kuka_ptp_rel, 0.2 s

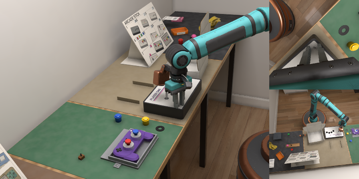R joints -59 2 101 0 76 72, 380 526 920, 0 0 -100, 23 97 0, 22. Base. Camera -332 1479 1680, 62 -61 -49, -73 -68 -8

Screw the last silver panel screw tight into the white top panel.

PTP_REL {A1 0.23, A2 -0.29, A3 -1.53, A4 0.03, A5 1.89, A6 -0.67}
